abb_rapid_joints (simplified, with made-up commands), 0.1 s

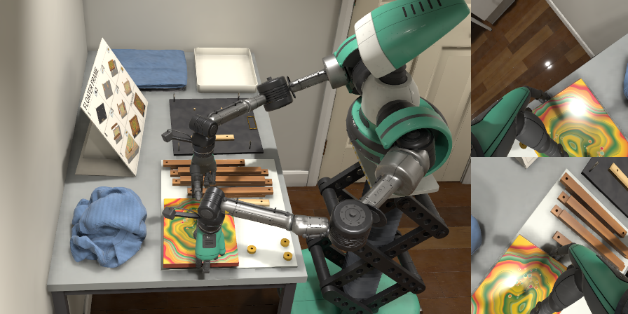R joints 71 4 -58 61 57 -96 139, 579 57 82, 3 69 -72, -6 -72 -69, 96, tips 15 -12 123, 24 105 124, 6 106 125, -10 40 66, -22 39 59. L joints 78 46 -72 72 83 -87 113, 587 247 81, -1 -70 -72, 0 -72 70, 96, tips 15 12 123, 23 -103 125, 6 -106 125, -10 -40 67, -21 -39 59. Torso joints 235. Base. Camera 722 1354 1300, -14 -76 -63, -99 13 7
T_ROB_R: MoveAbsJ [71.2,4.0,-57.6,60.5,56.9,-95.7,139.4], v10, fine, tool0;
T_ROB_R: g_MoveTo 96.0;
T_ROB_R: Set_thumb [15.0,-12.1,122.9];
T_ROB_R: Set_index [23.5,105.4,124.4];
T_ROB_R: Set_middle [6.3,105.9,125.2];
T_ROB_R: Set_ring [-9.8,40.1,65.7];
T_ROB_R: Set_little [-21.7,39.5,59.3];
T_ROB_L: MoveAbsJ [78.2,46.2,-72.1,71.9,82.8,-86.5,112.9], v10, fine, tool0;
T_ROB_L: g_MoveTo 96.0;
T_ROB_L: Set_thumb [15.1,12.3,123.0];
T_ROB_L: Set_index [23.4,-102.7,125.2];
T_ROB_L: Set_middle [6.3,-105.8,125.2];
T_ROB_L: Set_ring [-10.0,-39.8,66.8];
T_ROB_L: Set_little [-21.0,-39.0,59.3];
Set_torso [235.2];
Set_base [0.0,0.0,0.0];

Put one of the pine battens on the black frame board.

T_ROB_R: MoveAbsJ [70.8,4.6,-57.2,61.3,57.2,-95.2,139.2], v40, fine, tool0;
T_ROB_R: g_MoveTo 87.3;
T_ROB_R: Set_thumb [15.0,-11.6,123.2];
T_ROB_R: Set_index [23.8,102.0,125.4];
T_ROB_R: Set_middle [6.3,97.8,126.5];
T_ROB_R: Set_ring [-9.8,40.3,65.2];
T_ROB_R: Set_little [-21.5,39.5,59.0];
T_ROB_L: MoveAbsJ [77.9,46.4,-71.8,71.9,83.5,-86.3,112.3], v30, fine, tool0;
T_ROB_L: g_MoveTo 85.8;
T_ROB_L: Set_thumb [15.0,12.0,123.1];
T_ROB_L: Set_index [22.5,-91.7,127.8];
T_ROB_L: Set_middle [6.3,-105.0,125.3];
T_ROB_L: Set_ring [-10.2,-40.2,66.5];
T_ROB_L: Set_little [-21.0,-38.8,59.9];
